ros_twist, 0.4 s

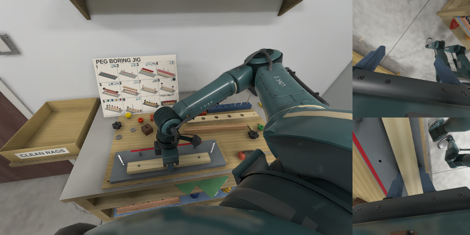R 321 -182 46, 0 0 -100, -89 45 0, 35. L 271 514 289, 0 0 -100, 0 -100 0, 110. Base. Head -36 42. Camera 97 -49 499, 60 -44 -67, -59 -81 0

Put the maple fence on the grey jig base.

right_twist: {linear: {x: 0.001, y: 0.002, z: -0.003}, angular: {x: 0.00, y: 0.00, z: 0.00}}
right_gripper: {position: 0.000}
left_twist: {linear: {x: 0.000, y: 0.000, z: 0.000}, angular: {x: 0.00, y: 0.00, z: 0.00}}
left_gripper: {position: 0.110}
cmd_vel: {linear: {x: 0.000, y: 0.000}, angular: {z: 0.000}}
head: {pan: 0.00, tilt: 0.00}
